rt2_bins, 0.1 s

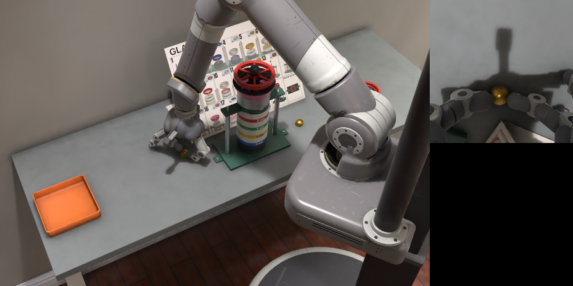R 553 -49 12, 10 -1 -100, 99 -8 10, 18, tips 0 -24 158, 30 95 176, 0 18 160, -30 96 176. Base. Camera -72 879 1235, 33 -60 -73, -88 -47 -2

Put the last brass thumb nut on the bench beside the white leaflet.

0 128 128 130 128 128 128 212 128 127 128 128 128 128 128 129 128 128 128 128 128 128 128
